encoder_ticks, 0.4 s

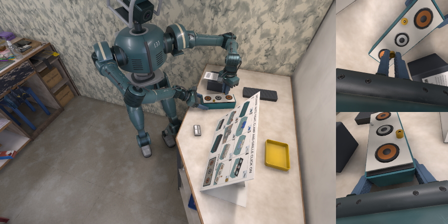R joints 82 -12 -121 97 1 -42 -80, 330 266 17, 35 80 -49, 91 -41 0, 80. L joints 48 75 -43 117 84 -100 134, 376 362 108, 0 0 -100, -99 -12 -1, 12. Torso joints 340. Base. Camera 987 -227 830, -63 23 -74, 40 91 -6
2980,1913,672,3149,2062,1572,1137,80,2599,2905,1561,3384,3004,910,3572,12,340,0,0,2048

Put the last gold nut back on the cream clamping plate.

2976,1914,672,3147,2054,1571,1139,70,2532,2997,1566,3431,3028,991,3933,9,339,0,0,2048
